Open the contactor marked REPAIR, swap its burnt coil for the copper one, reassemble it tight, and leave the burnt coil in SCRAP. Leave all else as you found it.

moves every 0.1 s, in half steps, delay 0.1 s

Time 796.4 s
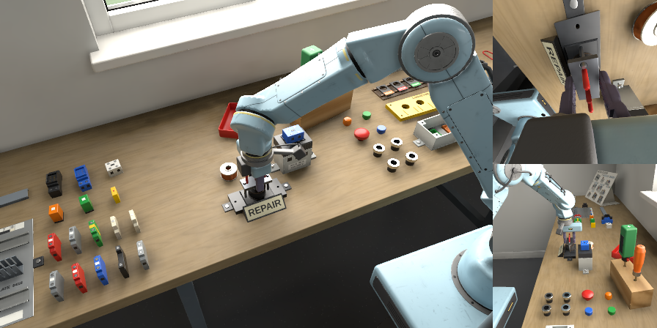C546 R497670397500600500463500593031e566577385

hold
hold
R500482500
R500460500
R497432500
R490418496
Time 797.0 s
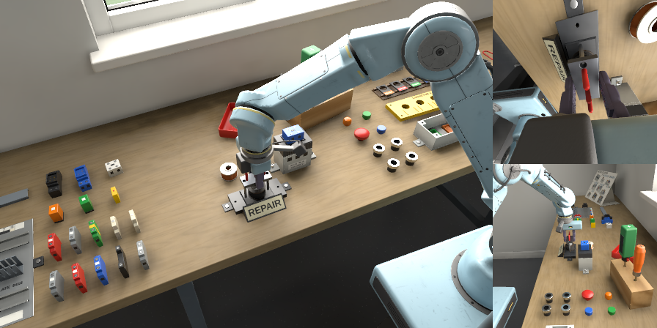C546 R497668397500600500463500593031e567576384

R460448483
R428498471
R412534467
R416542465
R416548465
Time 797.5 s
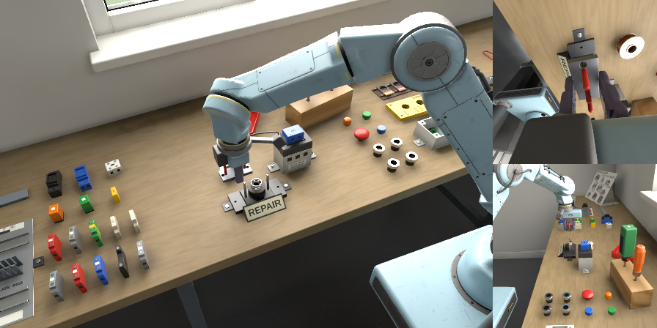C546 R483658392500600500462500593031e560580382

R416550465
R418548467
R422552468
R446560478
R473560487
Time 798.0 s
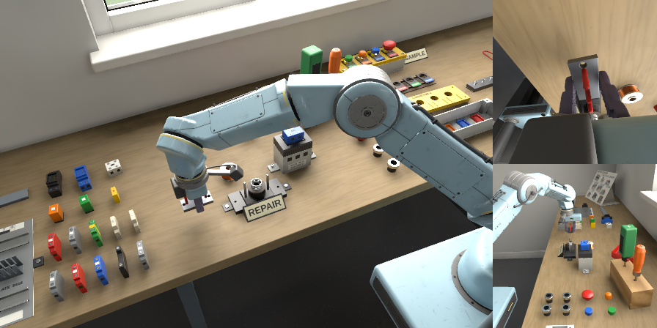C546 R463670383500600500463500593031e540599377

R489546497
R497528500
R500512500
hold
hold
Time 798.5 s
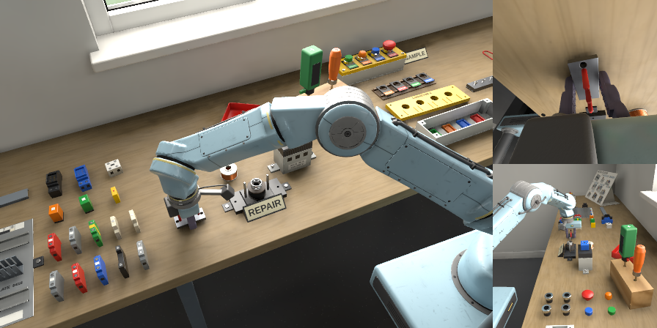C546 R457683381500600500463500593031e535606377

R500502500500498500515
hold
hold
hold
hold
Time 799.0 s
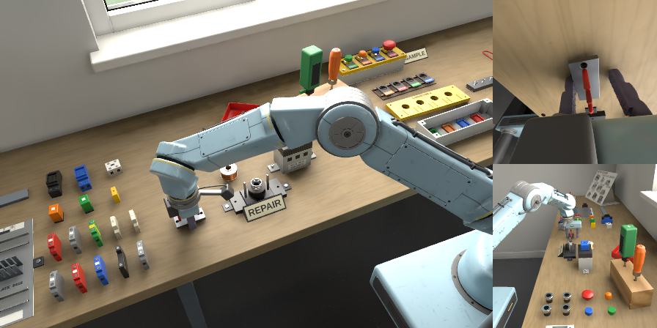C546 R457683381500600500462499592046e535606377

R503498497
R504494496
R501474496
R507456501500500500495
R544450518
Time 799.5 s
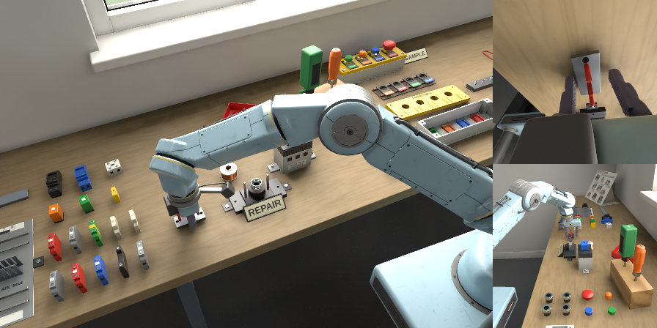C546 R458679380500600500462500592046e536605376

R581456535
R601458543
R603464543
R603466543
R598468540
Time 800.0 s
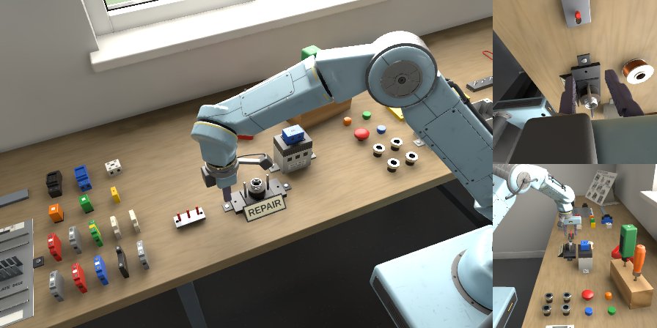C546 R478668389499600501462499592041e554585382

R578474532
R555482524
R530490513
hold
hold
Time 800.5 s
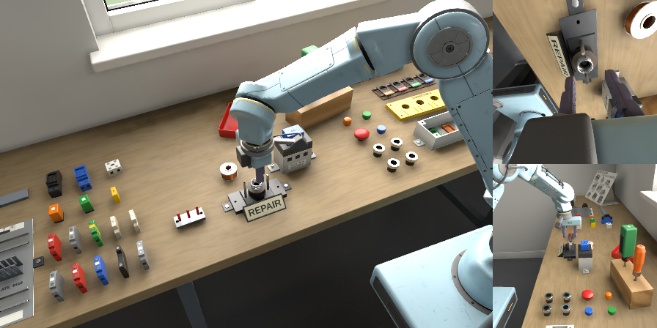C546 R497662397499600500462499592041e569574383

hold
R499520501
R499540501
R497542503
R497534506500502500500
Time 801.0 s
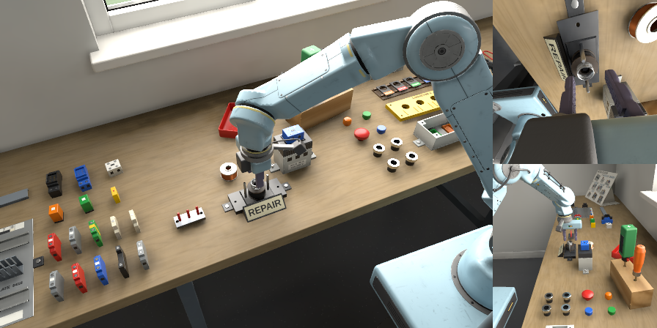C546 R497667397500600500462500592041e567576384

R499520504
hold
R500500500
R500500500500500500482
hold
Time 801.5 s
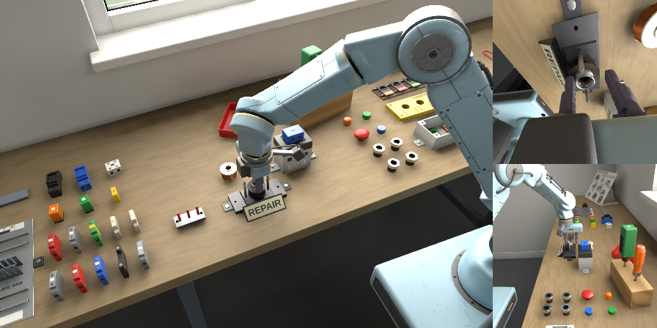C546 R496671397500600500463500593041e565578386

R500500500
hold
hold
hold
R500484500500500500496
R497466503500500497500
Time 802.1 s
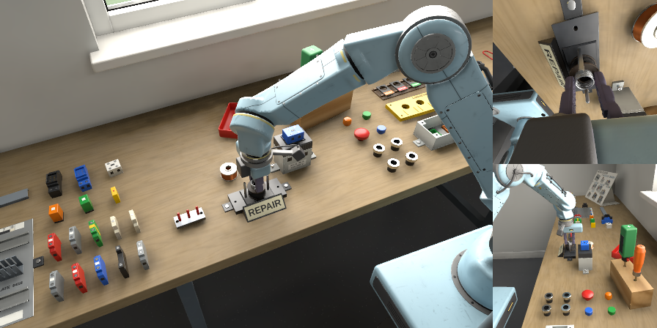C546 R496671397500600500463500593026e565578386

R486456517506500486500
R468460533510498476500
R448480547510498476500
R437504558508500480500
R438524560508500480500
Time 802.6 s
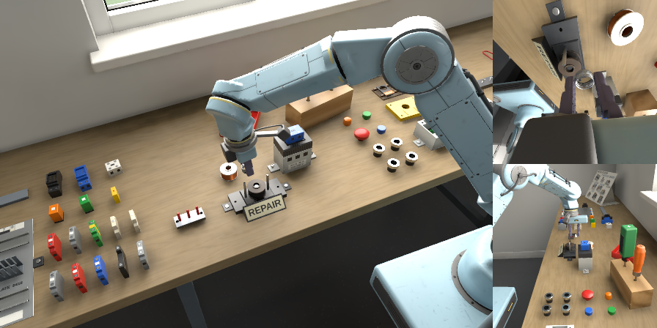C546 R490662404513599506462500592026e558583385

R444532554508500480500
R459536538508500483500
R479536521507500484500
R492522509506500489500
R497510503
